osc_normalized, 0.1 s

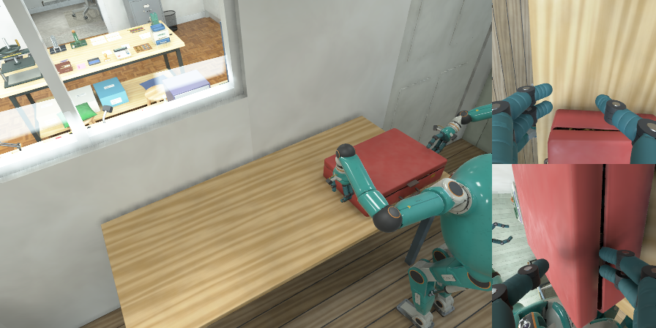R 393 -160 127, 3 86 -50, -5 -50 -86, 59, tips 0 -38 145, 12 37 147, -12 38 146. L 376 482 212, 0 1 -100, 100 -4 0, 50, tips 0 34 146, 12 -33 147, -12 -33 147. Base. Camera -331 1267 1334, 67 -33 -67, -51 -85 -9

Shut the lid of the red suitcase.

[-0.001, -0.007, -0.002, 0.000, 0.000, 0.000, 0.06, 0.000, 0.000, 0.000, 0.000, 0.000, 0.000, 0.000, 0.000, 0.000, 0.000, 0.000, 0.000, 0.000, 0.000, 0.000, 0.20, 0.000, 0.000, 0.000, 0.000, 0.000, 0.000, 0.000, 0.000, 0.000, 0.000, 0.000, 0.000]
